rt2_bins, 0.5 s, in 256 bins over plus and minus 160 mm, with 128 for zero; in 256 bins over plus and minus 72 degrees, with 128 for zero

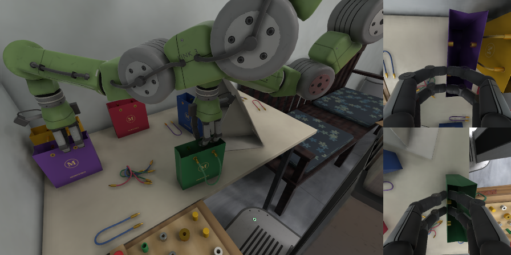R 282 156 142, 0 0 -100, -97 26 0, 0, tips 19 -5 145, 18 7 146, -18 6 146, -18 -6 146. L 537 463 138, 0 1 -100, 98 -18 0, 0, tips 19 6 129, 18 -7 130, -18 -7 129, -18 5 128. Base. Camera -17 477 509, 60 -54 -59, -67 -74 -2

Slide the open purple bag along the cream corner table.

0 129 128 127 128 128 128 255 128 128 128 128 128 128 128 128 128 128 128 128 128 128 127 128 128 128 255 128 127 127 128 129 128 128 128 128 128 129 129 128 128 128
